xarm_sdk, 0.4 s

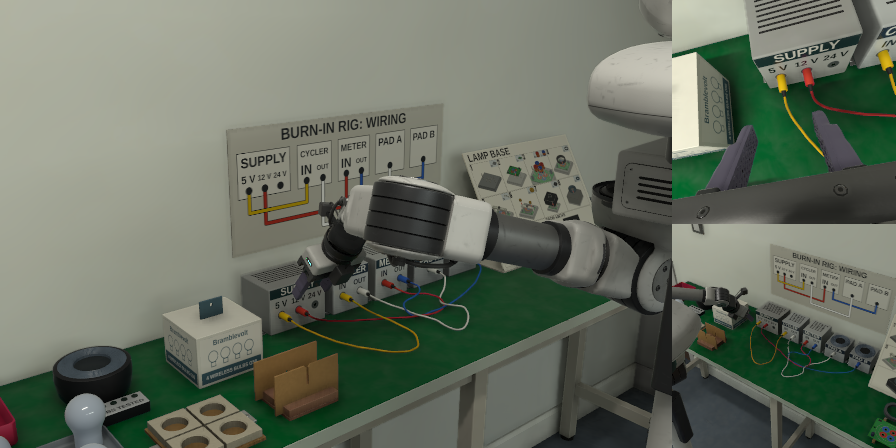R 793 91 131, 62 -5 -78, -9 -100 -1, 55. Base. Camera -127 924 637, 68 -67 -29, -70 -72 0
arm.set_servo_cartesian([793.0, 91.0, 131.0, -179.4, -38.5, -5.6])
arm.set_gripper_position(428)
base.move(0.0, 0.0, 0.0)

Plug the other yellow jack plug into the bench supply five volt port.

arm.set_servo_cartesian([768.5, 93.6, 148.4, -179.6, -38.3, -5.6])
arm.set_gripper_position(464)
base.move(0.2, 0.0, 0.0)
